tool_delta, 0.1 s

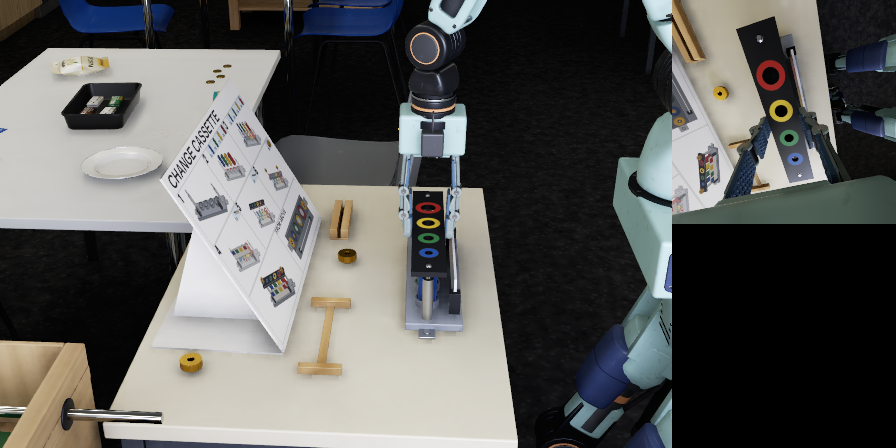R 132 638 1259, 0 100 0, 100 0 -8, 49. Base. Camera 1548, -1 45 89, 100 2 0

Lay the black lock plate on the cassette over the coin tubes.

R500500512500500500490 B500500500
